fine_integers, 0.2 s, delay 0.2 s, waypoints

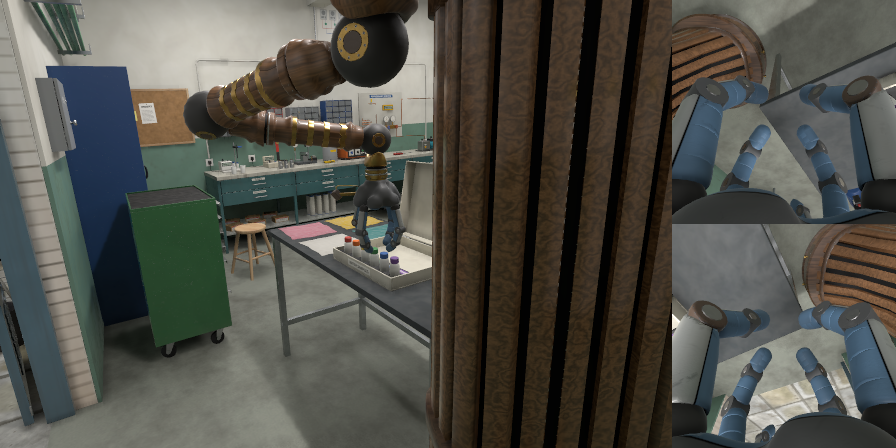R 429 -71 247, 0 0 -100, -70 71 0, 52, tips 0 -36 178, 36 0 179, 0 36 179, -36 0 179. L 431 187 249, 0 0 -100, 71 71 0, 56, tips 0 37 179, 38 0 179, 0 -38 179, -38 0 179. Base. Camera -621 336 590, 97 -3 -26, -5 -100 -5
42900,-7106,24721,-11923,29053,-47,5171,0,-3551,17847,3598,14,17867,26,3580,17892,-3559,-31,17853,43147,18743,24919,11997,28992,37,5579,0,3750,17879,3782,18,17909,21,-3789,17856,-3778,-42,17910,0,0,0

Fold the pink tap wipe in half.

42935,-7172,24703,-11929,29062,-62,5184,0,-3560,17847,3608,14,17862,25,3522,17842,-3570,-31,17849,43250,18686,24951,11996,28989,33,5511,0,3812,17874,3855,18,17909,21,-3723,17848,-3837,-41,17912,1321,11682,-2610
